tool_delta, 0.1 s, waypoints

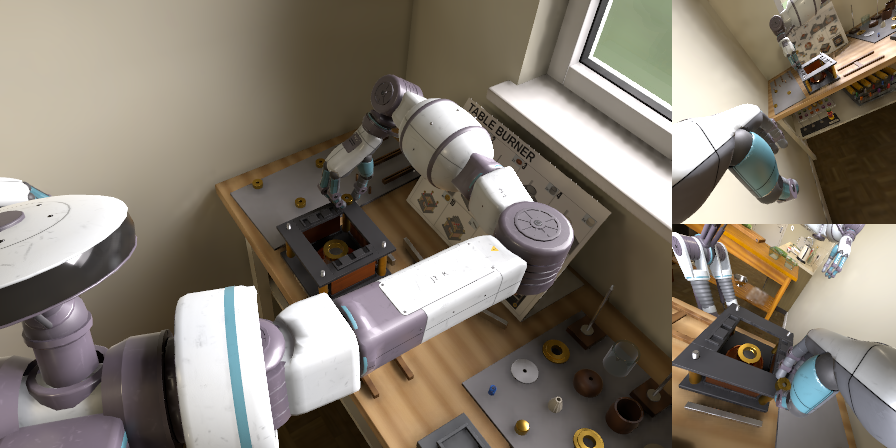R 25 969 944, 1 100 0, -93 1 -36, 16, tips 21 41 152, 34 78 154, 9 77 154. L -577 845 716, 0 100 1, -75 1 -66, 58, tips 21 -19 153, 30 -97 154, 6 -97 155. Base. Camera 1100, 0 75 66, 100 0 0

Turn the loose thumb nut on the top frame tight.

R501501499498499558484t504527490i498488496m499488495 L500500500500500499499t500500500i501500500m500500499 B500501500
